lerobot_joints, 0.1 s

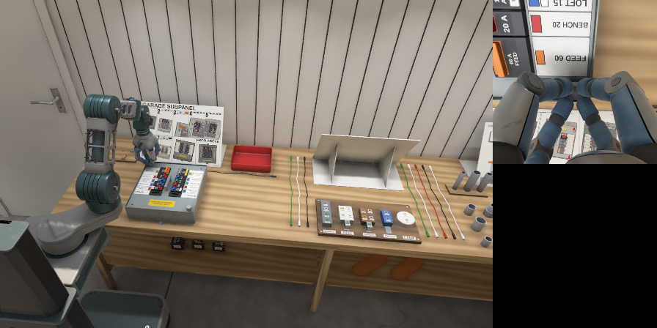R joints 47 -44 28 103 0 48 -49, 568 -141 896, 1 0 -100, 70 71 0, 13, tips 0 -16 158, 17 0 157, 0 16 158, -16 0 157. Torso joints 595. Base. Camera -635 -696 1939, 76 6 -65, 9 -100 1
{"j1.pos": 46.5, "j2.pos": -43.5, "j3.pos": 28.1, "j4.pos": 103.4, "j5.pos": 0.0, "j6.pos": 48.1, "j7.pos": -48.5, "grip.pos": 8, "thumb_x.pos": 0.0, "thumb_y.pos": -16.1, "thumb_z.pos": 157.6, "index_x.pos": 16.5, "index_y.pos": 0.0, "index_z.pos": 157.2, "middle_x.pos": 0.0, "middle_y.pos": 16.3, "middle_z.pos": 157.6, "ring_x.pos": -15.7, "ring_y.pos": 0.0, "ring_z.pos": 157.2, "t1.pos": 594.6, "forward.pos": 0.0, "left.pos": 0.0, "turn_left.pos": 0.0}

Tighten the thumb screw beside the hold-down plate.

{"j1.pos": 43.4, "j2.pos": -39.1, "j3.pos": 27.8, "j4.pos": 104.9, "j5.pos": -0.4, "j6.pos": 47.3, "j7.pos": -22.5, "grip.pos": 9, "thumb_x.pos": 0.0, "thumb_y.pos": -16.2, "thumb_z.pos": 157.5, "index_x.pos": 16.9, "index_y.pos": 0.0, "index_z.pos": 157.4, "middle_x.pos": 0.0, "middle_y.pos": 16.3, "middle_z.pos": 156.6, "ring_x.pos": -16.4, "ring_y.pos": 0.0, "ring_z.pos": 157.4, "t1.pos": 594.4, "forward.pos": 0.0, "left.pos": 0.0, "turn_left.pos": 0.0}
